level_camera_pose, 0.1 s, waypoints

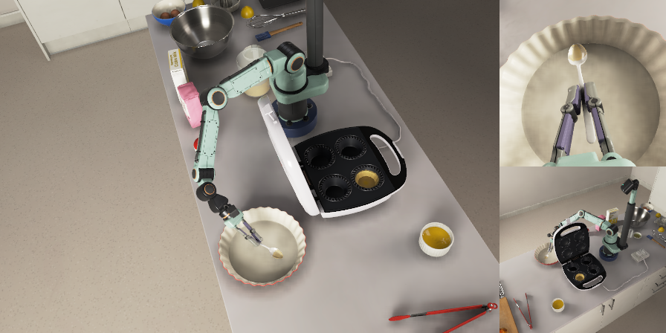R -128 1291 707, 64 58 -49, -57 -7 -82, 6. Camera 1345, -9 79 60, 99 11 0
R468823427564558451443493418006

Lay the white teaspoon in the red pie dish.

R468828427564559451443493418000
